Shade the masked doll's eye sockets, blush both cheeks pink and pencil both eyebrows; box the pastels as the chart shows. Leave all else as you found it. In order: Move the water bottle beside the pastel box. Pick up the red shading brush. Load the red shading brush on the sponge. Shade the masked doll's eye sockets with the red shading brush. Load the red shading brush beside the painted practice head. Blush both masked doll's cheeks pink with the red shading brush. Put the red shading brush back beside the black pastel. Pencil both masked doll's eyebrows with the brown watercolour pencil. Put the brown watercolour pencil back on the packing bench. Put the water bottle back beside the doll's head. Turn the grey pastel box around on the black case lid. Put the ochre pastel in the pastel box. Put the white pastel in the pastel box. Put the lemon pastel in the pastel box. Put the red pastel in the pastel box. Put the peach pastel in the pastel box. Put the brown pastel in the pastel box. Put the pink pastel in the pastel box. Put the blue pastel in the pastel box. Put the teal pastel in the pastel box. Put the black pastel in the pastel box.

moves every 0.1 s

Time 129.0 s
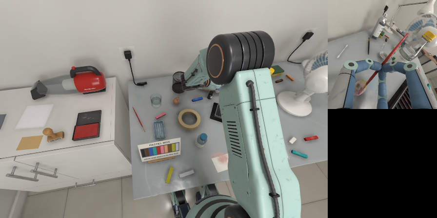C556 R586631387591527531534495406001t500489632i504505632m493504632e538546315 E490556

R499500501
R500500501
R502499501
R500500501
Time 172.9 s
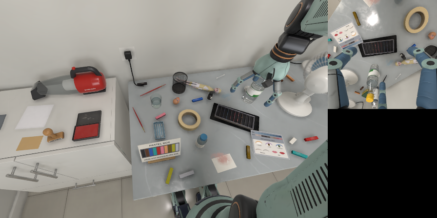C556 R586597339500600504453497588126t500429647i562535646m439536646e552506264 E490556

R549474475501503497500
R550474475501503497500
R546476477502503497500
R541479480502503497500
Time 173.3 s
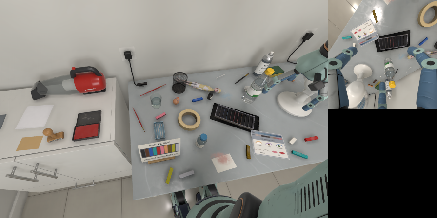C556 R607586328503600507457495590126t500429647i562535646m439536646e551505259 E490556

R530485485
R520490491500501499500
R510494496500501499500
R503498499
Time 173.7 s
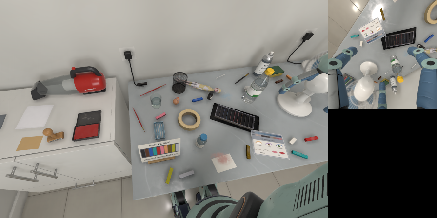C556 R614582324505600507458495591126t500429647i562535646m439536646e552505259 E490556

R500500500
hold
hold
B500499500
B500498499
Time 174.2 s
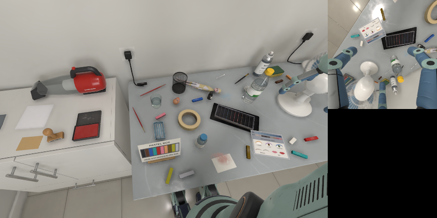C556 R614582324505600507458496591126t500429647i562535646m439536646e552505258 E490556

B500496498
B499494498
B499493497
B499491496
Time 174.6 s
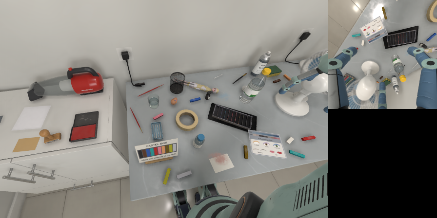C556 R614582325505600507458495591126t500429647i562535646m439536646e551505259 E490556

B499490496
B499488496
B499486495
B499485493
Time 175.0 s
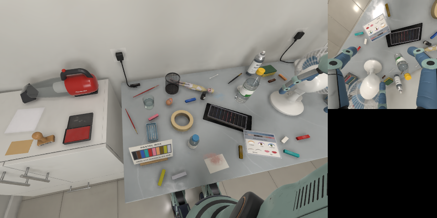C556 R614582325505600507458496591126t500429647i562535646m439536646e551505258 E490556

B499484493
B499482493
B498480492
B498479491
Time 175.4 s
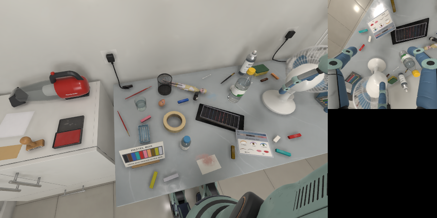C556 R614582324505600507458496591126t500429647i562535646m439536646e551505258 E490556

B498478491
B498476491
B498475490
B498474489
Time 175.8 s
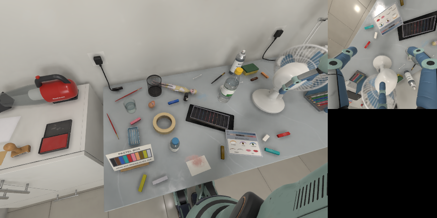C556 R614582325505600507458495591126t500429647i562535646m439536646e550505258 E490556

B498473489
B498471489
B497471488
B497469487
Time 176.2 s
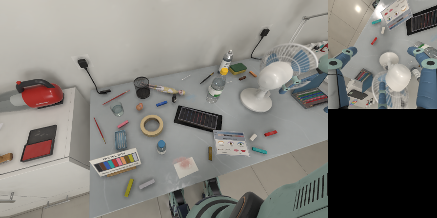C556 R614582324505600507458496591126t500429647i562535646m439536646e550505258 E490556

B497468487
B497467487
B497466486
B497466486
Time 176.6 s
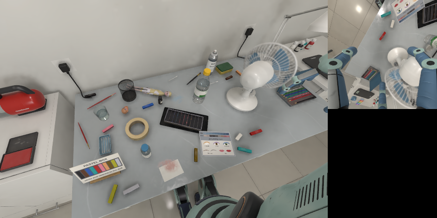C556 R614582325505600507458496591126t500429647i562535646m439536646e550505258 E490556

B497464485
B497464485
B497463485
B497462485
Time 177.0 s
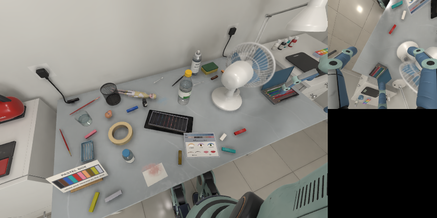C556 R614582325505600507458495591126t500429647i562535646m439536646e550505258 E490556

B496461485
B496460484
B496460484
B497460484
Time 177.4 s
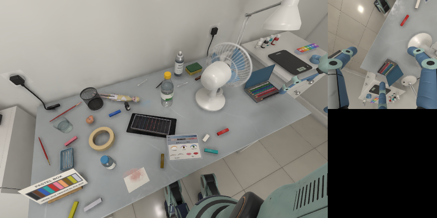C556 R614582325505600507458495591126t500429647i562535646m439536646e549505258 E490556

B497461484
B496460483
B496459483
B496459484
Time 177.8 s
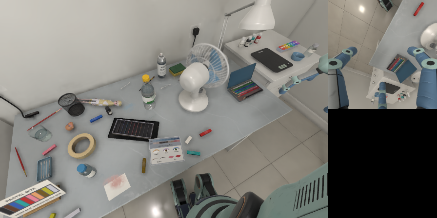C556 R614582325505600507458495591126t500429647i562535646m439536646e549505258 E490556

B496459484
B496458483
B497459483
B497459483
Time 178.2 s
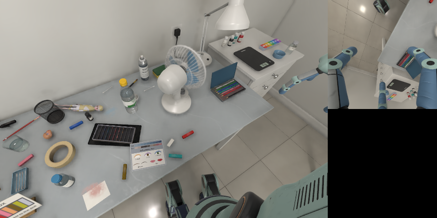C556 R614582325505600507458495591126t500429647i562535646m439536646e549505258 E490556

B496459483
B496459483
B496460484
B497461484
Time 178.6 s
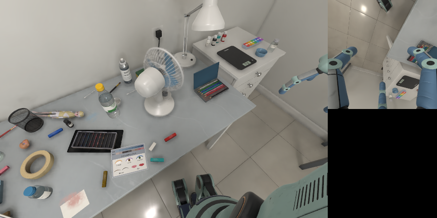C556 R614582325505600507458496591126t500429647i562535646m439536646e550505258 E490556

B497460484
B496461484
B496460484
B496461484
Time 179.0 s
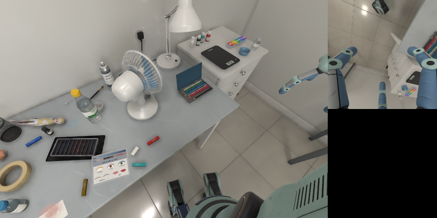C556 R614582325505600507458495591126t500429647i562535646m439536646e550505258 E490556

B497462485
B497463485
B497464485
B497464486
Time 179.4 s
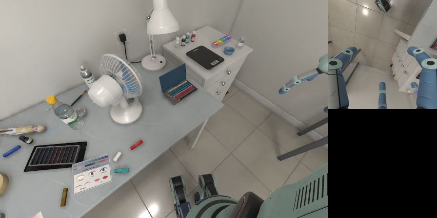C556 R614582325505600507458495591126t500429647i562535646m439536646e550505258 E490556

B497465486
B497466486
B497468487
B497469487
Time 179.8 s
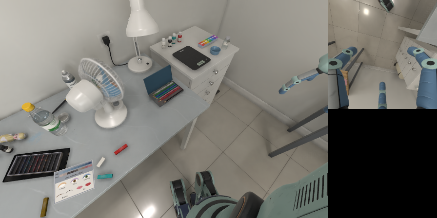C556 R614582325505600507458495591126t500429647i562535646m439536646e550505258 E490556

B497469488
B498470488
B498471488
B498473489
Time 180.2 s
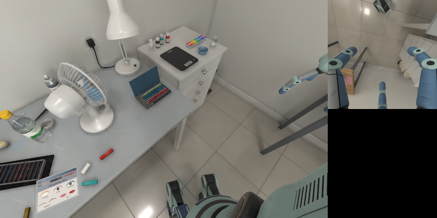C556 R614582325505600507458495591126t500429647i562535646m439536646e551505258 E490556

B497474490
B498476490
B498477491
B498478491
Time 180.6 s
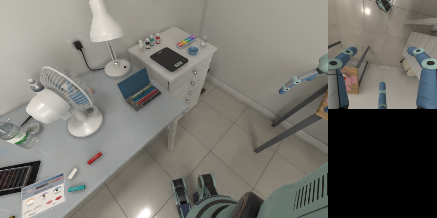C556 R614582324505600507458496591126t500429647i562535646m439536646e551505258 E490556

B498479492
B499481492
B499482493
B499484493
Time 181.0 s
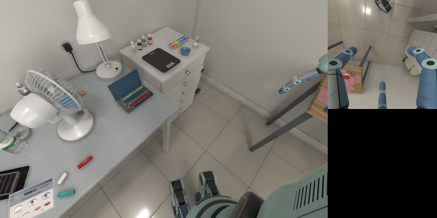C556 R614582324505600507458496591126t500429647i562535646m439536646e551505258 E490556

B498485494
B499487495
B499489495
B499490496
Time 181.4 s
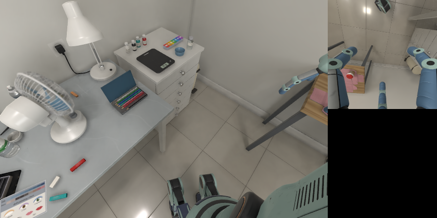C556 R614582324505600507458496591126t500429647i562535646m439536646e551505258 E490556

B499491497
B500493497
B500495498
B500497499
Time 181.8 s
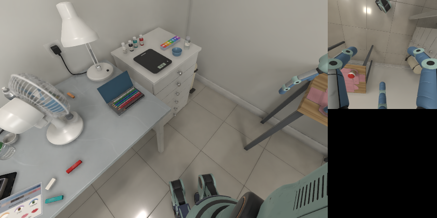C556 R614582324505600507458496591126t500429647i562535646m439536646e552505258 E490556

hold
B500499499
B501498498
B502496496
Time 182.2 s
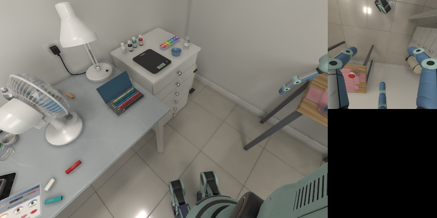C556 R614582325505600507458495591126t500429647i562535646m439536646e552505258 E490556

B503493494
B504490492
B506488490
B507486488
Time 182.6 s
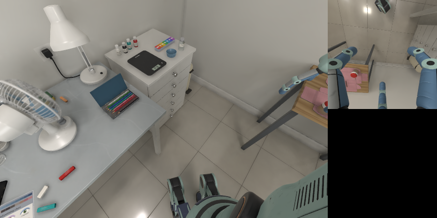C556 R614582325505600507458495591126t500429647i562535646m439536646e551505258 E490556

B508484486
B509482484
B510480482
B511478481
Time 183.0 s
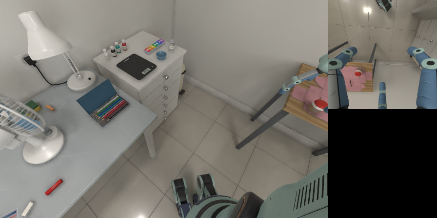C556 R614582325505600507458495591126t500429647i562535646m439536646e552505259 E490556

B512476479
B512474477
B513472476
B514470474
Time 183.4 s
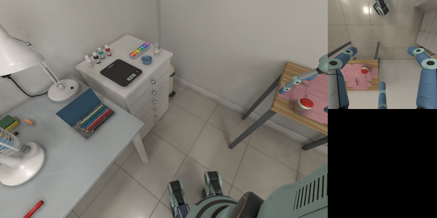C556 R614582325505600507458495591126t500429647i562535646m439536646e550505258 E490556

B515469472
B516468472
B516466471
B517464469
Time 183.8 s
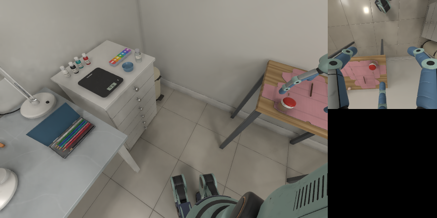C556 R614582325505600507458495591126t500429647i562535646m439536646e552505259 E490556

B517463467
B518462467
B519461466
B519461466
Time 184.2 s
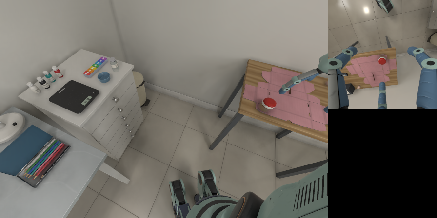C556 R614582324505600507458495591126t500429647i562535646m439536646e550505257 E490556

B518460465
B518460465
B519459465
B520459464
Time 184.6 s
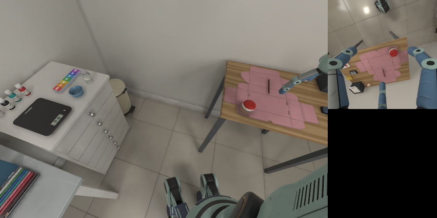C556 R614582325505600507458495591126t500429647i562535646m439536646e550505257 E490556

B519459464
B519459465
B519459464
B519460465
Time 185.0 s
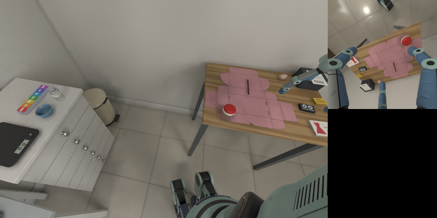C556 R614582324505600507458495591126t500429647i562535646m439536646e549505257 E490556

B519461465
B519460466
B518461467
B517463468
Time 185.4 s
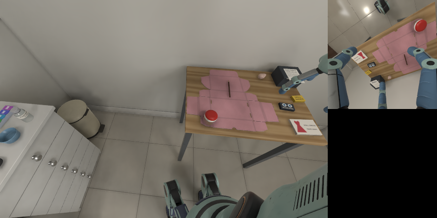C556 R614582325505600507458495591126t500429647i562535646m439536646e550505257 E490556

B517463467
B517465469
B517466470
B516468472
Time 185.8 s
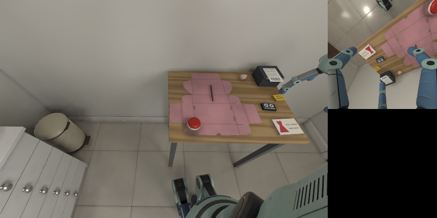C556 R614582324505600507458495591126t500429647i562535646m439536646e550505257 E490556

B514470474
B514470474
B513472475
B512475478
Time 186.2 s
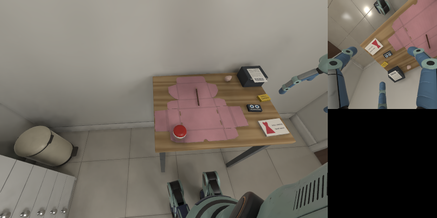C556 R614582324505600507458496591126t500429647i562535646m439536646e550505257 E490556

B512477480
B511478481
B510480482
B508482484
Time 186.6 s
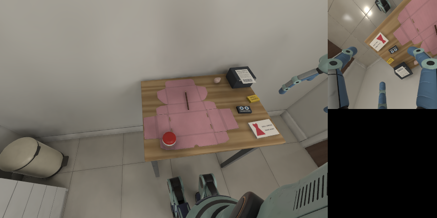C556 R614582324505600507458495591126t500429647i562535646m439536646e551505258 E490556

B507485487
B507487489
B506489491
B504491492
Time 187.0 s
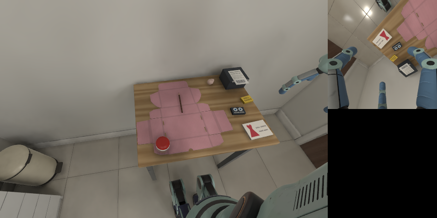C556 R614582324505600507458496591126t500429647i562535646m439536646e551505258 E490556

B503494494
B502496496
hold
hold
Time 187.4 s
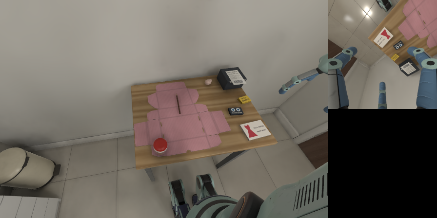C556 R614582324505600507458496591126t500429647i562535646m439536646e552505258 E490556

hold
hold
hold
R491505505500497500500t500507500i494497500m505497500
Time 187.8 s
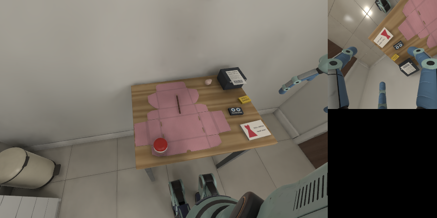C556 R614582325505600507458496590125t500429647i561535646m439535646e552505258 E490556

R480511512499493500500t500513500i489494500m511494500
R469517518499489500500i489494500m511494500
R461522523499486500500t500507500i489494500m511494500
R455524526498484500500t500504500i489494500m511493500
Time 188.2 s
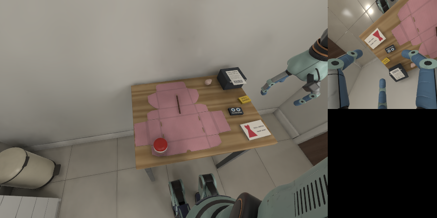C556 R599590333504600506442498582097t500442647i548528646m452528646e551505259 E490556

R453526528498483500500t500504500i489494500m511493500
R453526528499483500500t500506500i489494497m510494497
R453526527499483500500t500508500i490494493m510494492
R452526527499483501500t500509500i488493487m512493487
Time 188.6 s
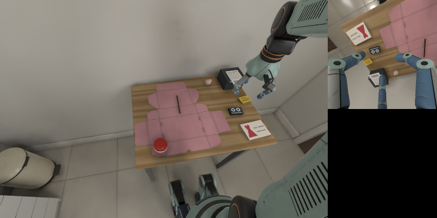C556 R579602346504600504423501564069t500450647i534520641m466519641e552507265 E490556

R452527529499483501500t500511496i490494490m511494490
R453526529499483501500t500512492i490494494m510494494
R451527529499482501500t500512489i492495498m508495498
R452527528499483501500t500513490
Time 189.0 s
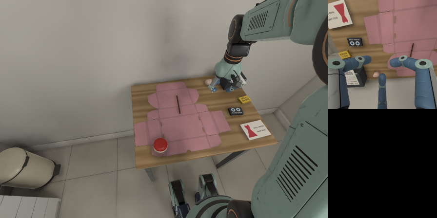C556 R558613358503600502409502542040t500466637i522513633m478512633e551512277 E490556

R452527529500483501500
R453526528500483501500t500507497
R453526528499483501500t500505499
R453526528499483502500t500505500
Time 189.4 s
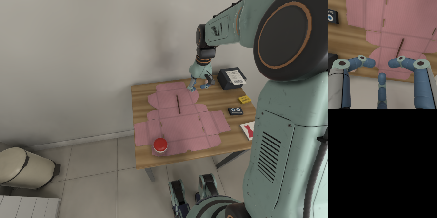C556 R537625370502600501402502518031t500475632i520511633m480511633e545520292 E490556

R454526528500483502500t500495502i495497498m505498498
R457525526500484501500t500502500i499500500m501500500
R461522524500486501500m499500500
R472516518500490501500t500504499i502501501m498501501
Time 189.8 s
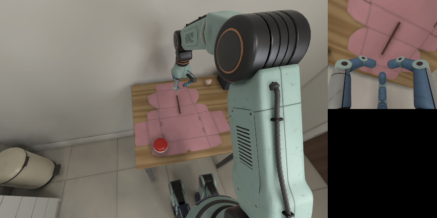C556 R520634380501600500400501497028t500476633i518511632m482511632e537533304 E490556

R482510511500493501500
R491505506
hold
hold
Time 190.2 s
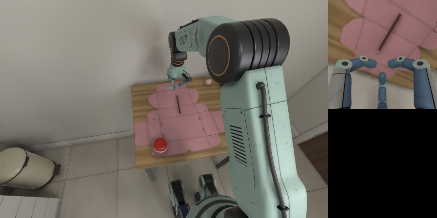C556 R515637383500600500400500491029t500477633i519511633m481511633e535537307 E490556

hold
hold
R502507491
R504515481
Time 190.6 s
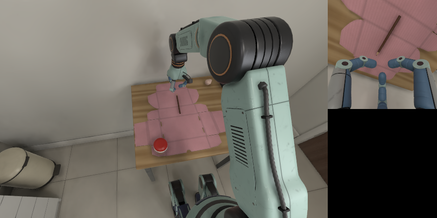C556 R516639380500600500400500491029t500477633i519511633m481511633e535536307 E490556

R506522471
R507527466500501500500
R506529469
R504528476
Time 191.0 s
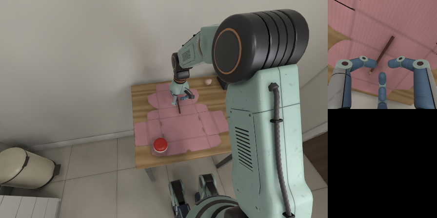C556 R518651368500600500400500492029t500477633i519511633m481511633e536532304 E490556

R502524486
R501519494
R501510498
R500503500
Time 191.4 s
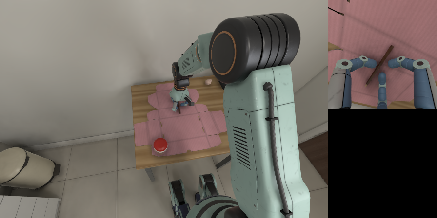C556 R519657365500600500400500492029t500477633i519511633m481511633e535534305 E490556

R500500500
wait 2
R500501500
R500503500
R500504500
R500503500
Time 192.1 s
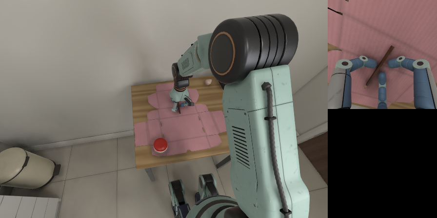C556 R519658365500600500400500492029t500477633i519511633m481511633e535535306 E490556

R500503500
R500503500
R500500500
hold
hold
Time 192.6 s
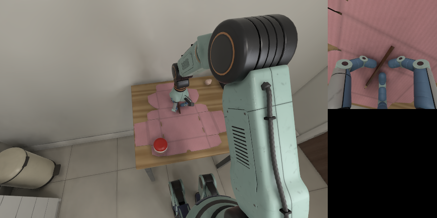C556 R519658365500600500400500492029t500477633i520511633m481511633e535535306 E490556

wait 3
Rt500505500i495498500m504498500
hold
Rt500505500i495497500m504497500
R500501500t500504500i496497500m504497500
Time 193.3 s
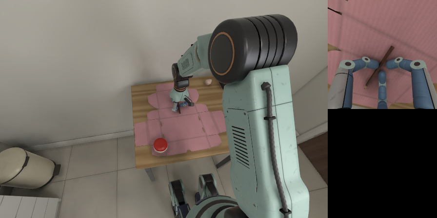C556 R519658365500600500400500492019t500483633i515509633m484509632e535535306 E490556

Rt500503500i496497500m504497500
Rt500503500i496497500m504498500
Rt500504500i496498500m504498500
R500501500t500504500i495498500m504498500
